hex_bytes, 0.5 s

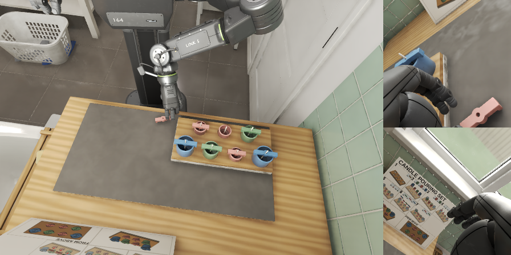R -175 206 348, -5 99 -10, -19 -11 -98, 81, tips 13 -10 103, 18 89 104, 3 90 105, -11 90 102, -24 88 86. L -41 655 418, 1 100 0, -25 0 97, 22, tips 12 -22 104, 20 -56 105, 5 -57 105, -9 -34 55, -18 -32 50. Base. Camera 713, 5 87 48, 100 -6 0

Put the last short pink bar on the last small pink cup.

8097FB7FE80080080000080080080080080080080080080080080080080080080080980383C7FF80380DB92800800800800800800800800800800800800800800800800800800
